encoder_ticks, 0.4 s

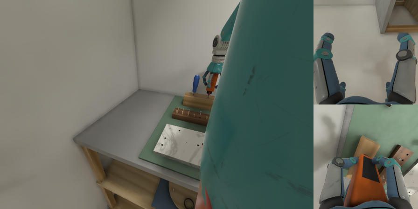R joints 58 103 -124 67 -32 43 45, 183 -780 160, 2 -1 -100, 20 98 -1, 42, tips 0 -30 122, 28 0 123, 0 25 123, -28 0 123. L joints 2 24 -43 90 1 17 63, 417 69 113, 70 -72 2, -49 -50 -71, 126, tips 0 86 115, 86 0 115, 0 -86 115, -86 0 115. Torso joints 620. Base. Head -59 30. Camera 122 -78 400, 44 -74 -50, -86 -51 0
2702,3221,642,2805,1689,2540,2564,42,0,-30,122,28,0,123,0,25,123,-28,0,123,2073,2321,1562,3073,2055,2236,2766,126,0,86,115,86,0,115,0,-86,115,-86,0,115,620,0,0,2048,1376,2390

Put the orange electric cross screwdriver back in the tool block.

2701,3220,642,2804,1692,2541,2562,66,0,-43,122,41,0,123,0,39,122,-41,0,122,2073,2321,1562,3073,2055,2236,2766,126,0,86,115,86,0,115,0,-86,115,-86,0,115,620,0,0,2048,1376,2390
